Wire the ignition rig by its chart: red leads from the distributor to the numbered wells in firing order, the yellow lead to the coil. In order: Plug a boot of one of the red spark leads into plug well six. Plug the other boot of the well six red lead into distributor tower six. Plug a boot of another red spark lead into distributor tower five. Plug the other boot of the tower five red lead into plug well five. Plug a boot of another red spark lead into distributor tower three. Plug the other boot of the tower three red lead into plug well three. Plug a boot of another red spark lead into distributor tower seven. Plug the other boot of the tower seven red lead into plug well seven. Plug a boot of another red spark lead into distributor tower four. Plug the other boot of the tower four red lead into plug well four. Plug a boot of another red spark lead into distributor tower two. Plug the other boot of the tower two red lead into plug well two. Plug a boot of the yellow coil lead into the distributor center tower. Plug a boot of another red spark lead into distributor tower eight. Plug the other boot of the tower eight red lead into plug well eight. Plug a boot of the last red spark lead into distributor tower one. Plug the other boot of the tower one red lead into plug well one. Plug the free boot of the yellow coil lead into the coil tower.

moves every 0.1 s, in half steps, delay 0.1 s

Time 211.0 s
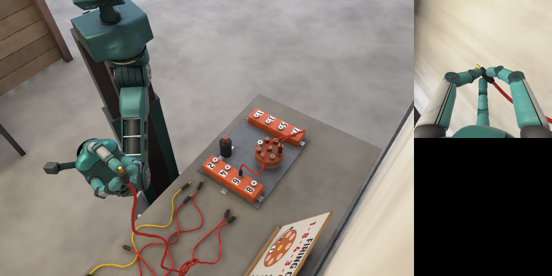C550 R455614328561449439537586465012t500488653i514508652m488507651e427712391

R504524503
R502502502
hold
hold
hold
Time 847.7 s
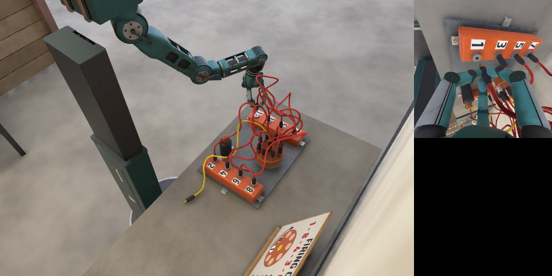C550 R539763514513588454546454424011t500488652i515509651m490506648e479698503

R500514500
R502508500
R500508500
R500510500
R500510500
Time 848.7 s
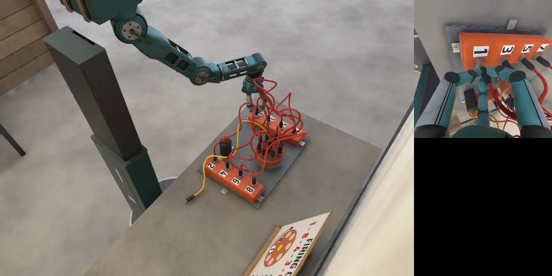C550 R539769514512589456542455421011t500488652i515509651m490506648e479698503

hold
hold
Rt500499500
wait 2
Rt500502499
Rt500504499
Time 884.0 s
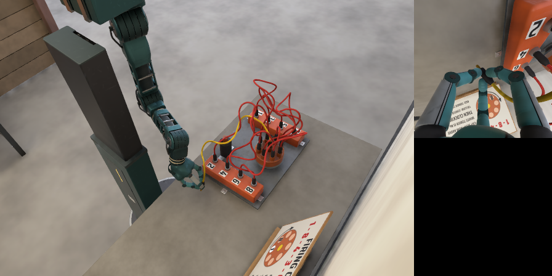C550 R474771416550585484586452516012t500488652i513508650m487507650e428716486

R505500505 B496500500
R507500505 B495500500
R507500507 B494500501
R508500510 B493500501
R510500512 B493500500
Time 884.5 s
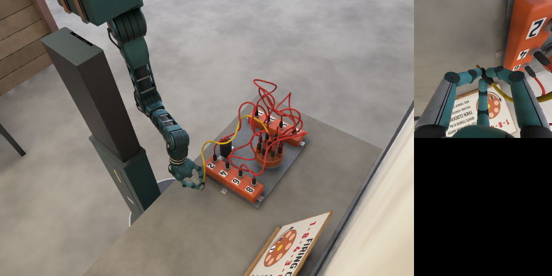C550 R474771416550585484586452516012t500488652i513508650m487507650e426716485

R512498512 B492500500
R512498512 B491500500
R514500515 B489500500
R514500515 B489500500
R515500517 B488500501
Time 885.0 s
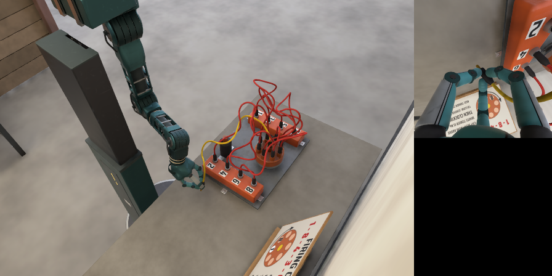C550 R474771416550585484586452516011t500488652i513508650m487507650e422716483

R517500519 B487500501
R517500519 B486500500
R519500520 B486500500
R519500520 B486500500
R521500520 B485500500
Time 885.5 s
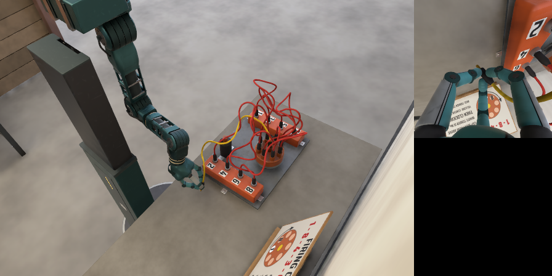C550 R474771416550585484586452516012t500488652i513508650m487507650e417716478

R520500522 B484500500
R522500522 B484500500
R520500522 B484500501
R522498524 B483500500
R522500524 B483500500
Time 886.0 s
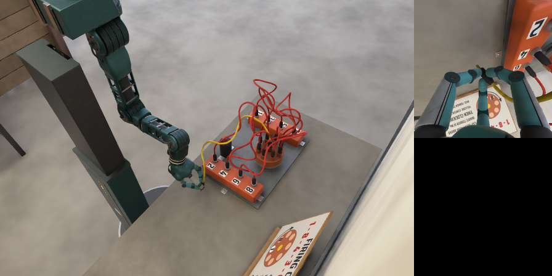C550 R474771416550585484586452516012t500488652i513508650m487507650e410716472

R524500525 B482500500
R524500525 B482500500
R524500525 B482500500
R522500524 B482500500
R524500525 B482500500
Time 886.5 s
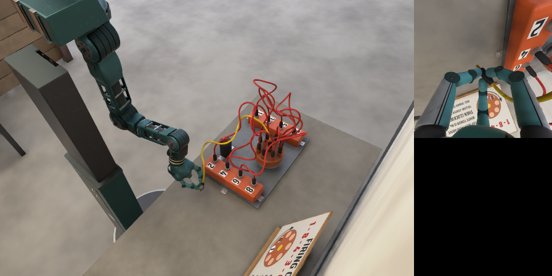C550 R474771416550585484586452516012t500488652i513508650m487507650e404716464

R524498525 B482500500
R524498525 B482500500
R524500525 B483500500
R524500525 B483500500
R522500524502500500500 B483500500
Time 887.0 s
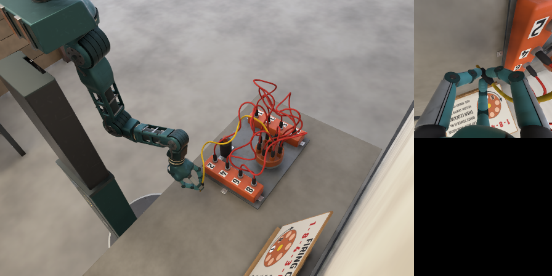C550 R473771415550585484586452516012t500488652i513508650m487507650e400716455

R522500524 B483500500
R522500524 B483500500
R522500524 B484500500
R520500522 B485500501
R518500522 B485500500
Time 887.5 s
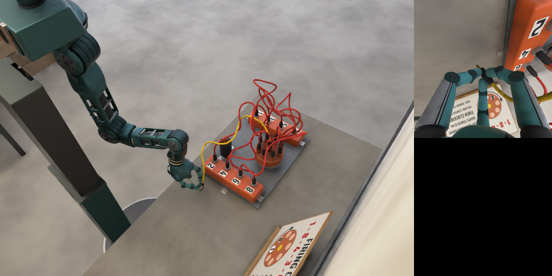C550 R473771415550585484586452516012t500488652i513508650m487507650e397716448

R518498522 B485500500
R519498520 B486500500
R517500517 B487500500
R517500517 B487500500
R517500517 B488500500
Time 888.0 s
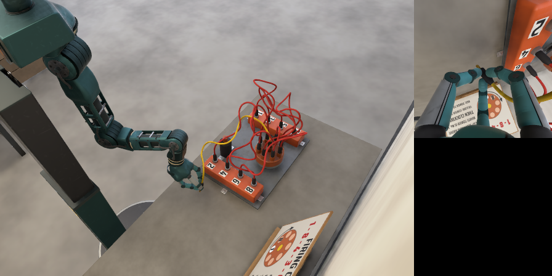C550 R473771415550585484586452516012t500488652i513508650m487507650e395716442

R515500515 B489500500
R512500514 B490500500
R512500514 B490500500
R512500512 B491500500
R510500510 B492500500
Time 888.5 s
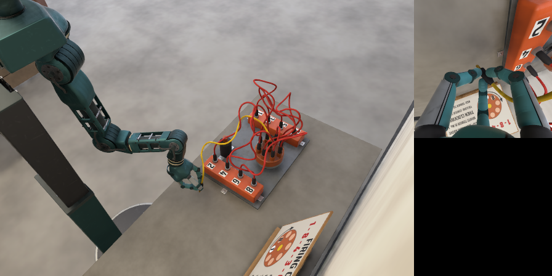C550 R473771415550585484586452516011t500488652i513508650m487507650e394716437

R508500510 B494500500
R506500509 B495500500
R507500507 B495500500
R507500505 B496500500
R503498505 B497500500
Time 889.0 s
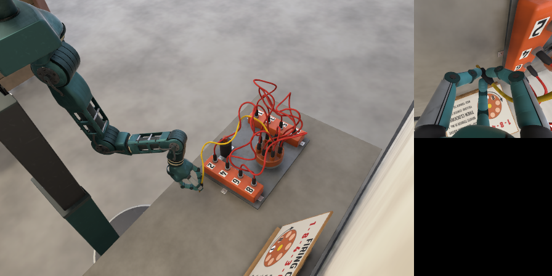C550 R473771415550585484586452516011t500488652i513508650m487507650e393716435

R502498502
hold
hold
R497492514499502496500
R493482525499504494500
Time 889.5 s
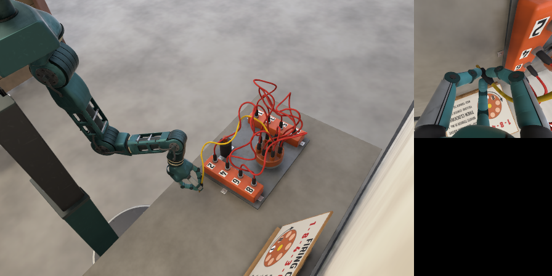C550 R472771415550585484586452516011t500488652i513508650m487507650e393716434

R487474538500506490500
R487466546499508486500
R487462561499510482500
R493456570502512478500
R501454580504512476500
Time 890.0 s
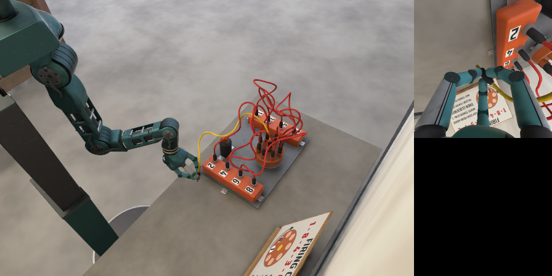C550 R470763426558579480582443511011t500488652i513508650m487507650e386716435

R508454585509514475500
R516456590513518476500
R520458591514520478500
R524462590515524483500
R526468588517530485500
